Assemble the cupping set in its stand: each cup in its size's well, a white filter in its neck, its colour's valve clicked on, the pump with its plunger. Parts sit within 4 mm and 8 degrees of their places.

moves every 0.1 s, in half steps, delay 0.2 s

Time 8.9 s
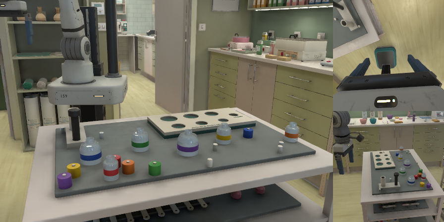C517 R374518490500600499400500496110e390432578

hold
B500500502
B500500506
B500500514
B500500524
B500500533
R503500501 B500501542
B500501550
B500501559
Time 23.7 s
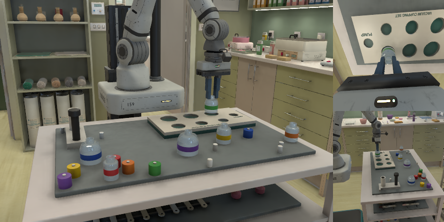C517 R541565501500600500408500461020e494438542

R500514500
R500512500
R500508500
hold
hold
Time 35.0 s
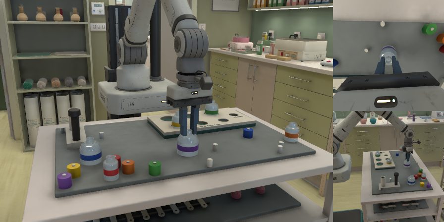C517 R515571429500600500410500457019e488459501

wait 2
R500488500
R499472503
R497450517
R491436534
R488434558
R484440578
R481452591501500502500
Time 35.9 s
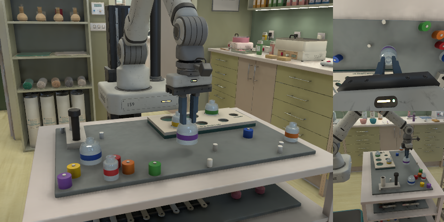C517 R514560434501600500410500457019e485451510

R480462597
R477472601
R478480602
R478490605
R478500602
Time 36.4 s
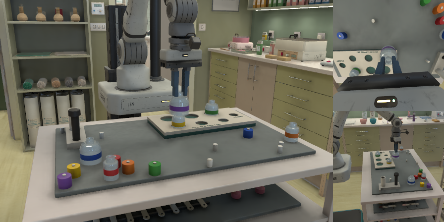C517 R509549459500600500410500457019e478437532

R479520595
R481538584
R488550558
R493550533
R497542514
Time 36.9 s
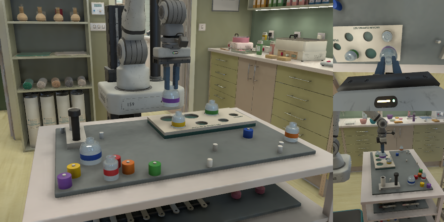C517 R503554483500600500410500457019e474433545

R499528506
R499514503
R500506500
R500502500
hold
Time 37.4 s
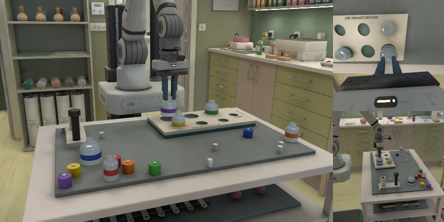C517 R503562486500600500410500457019e476434541

hold
hold
R500500500
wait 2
R500506500
R501510497
R501514497
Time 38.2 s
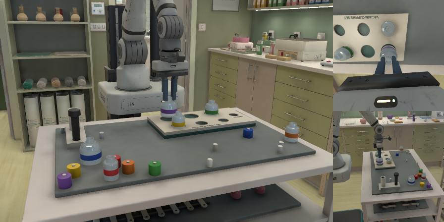C517 R503563486500600500410500457019e476434541

R500512500
R498514501
R500514500
R500512500
R500508500
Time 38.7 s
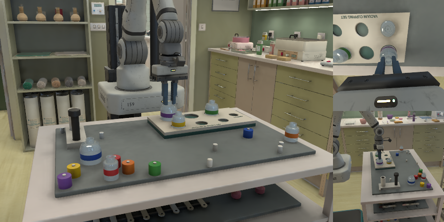C517 R503567486500600500410500457019e478435538

hold
hold
R500502500
hold
hold
R500502500500500500515
R500500500
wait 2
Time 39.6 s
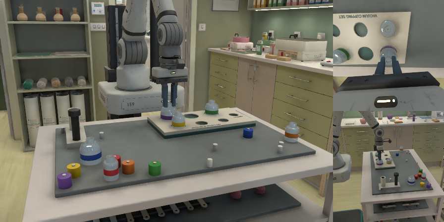C517 R503568486500600500410500457019e478436537

hold
hold
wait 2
R500486500
R497472495
R481464474
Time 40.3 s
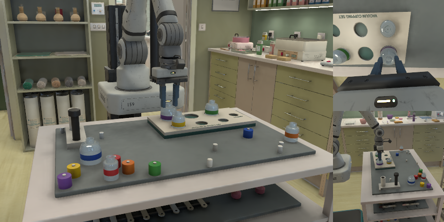C517 R503568486500600500410500457034e478435538

R464466449
R449474426
R441484414
R437494410
R437500410
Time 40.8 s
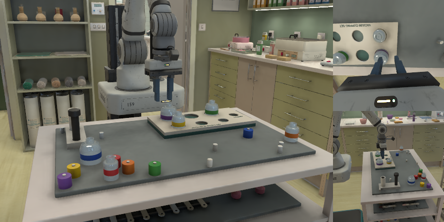C517 R494560474500600500410500457034e473436535

R437502410
R437502410498498501500
R437504410
R435506408
R435508408
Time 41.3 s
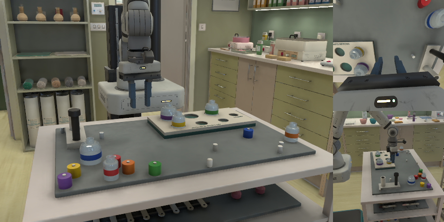C517 R478559450500600500410500456034e468442519

R437510410
R438512412
R440516415
R447522427
R458526444
